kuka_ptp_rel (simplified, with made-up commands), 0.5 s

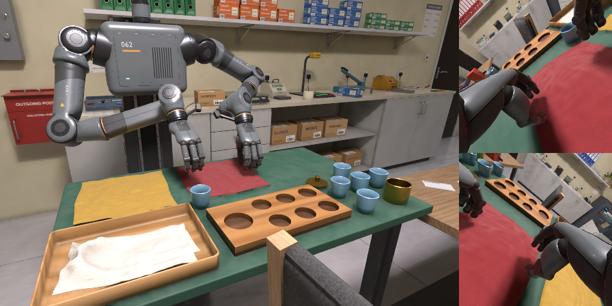R joints 22 19 -68 118 -10 -93 74, 417 64 70, 4 6 -100, 100 5 4, 42, tips 17 18 124, 26 76 124, 6 76 124, -15 76 121. L joints -19 67 -27 137 9 -52 60, 406 248 39, 2 -4 -100, -100 6 -2, 42, tips 17 -18 123, 26 -76 124, 6 -76 124, -15 -77 121. Torso joints 670. Base. Camera 1167 -159 381, -86 39 -34, 42 91 1

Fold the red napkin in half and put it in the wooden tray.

R: PTP_REL {A1 -1.27, A2 0.25, A3 -3.01, A4 -3.16, A5 -1.60, A6 3.05, A7 2.98}
R: GRIP(41.3)
L: PTP_REL {A1 -0.07, A2 0.03, A3 0.05, A4 0.02, A5 0.00, A6 0.05, A7 0.01}
